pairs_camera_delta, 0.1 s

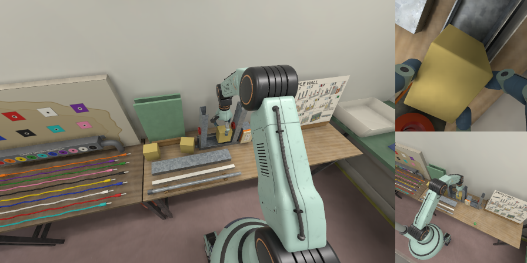R 157 -24 853, 10 69 72, -20 -69 69, 61, tips 0 -53 146, 25 18 145, -25 18 145. Base. Head -12 50. Camera 759, 0 -64 -77

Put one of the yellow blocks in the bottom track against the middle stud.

position x=+6 y=+6 z=+9 rotation rx=+0.1 ry=+0.0 rz=+0.0 grip=-15 thumb thumb_x=+0 thumb_y=+12 thumb_z=-1 index index_x=-5 index_y=-7 index_z=-2 middle middle_x=+5 middle_y=-7 middle_z=-2 | base forward=+0 left=+0 turn_left=+0.0
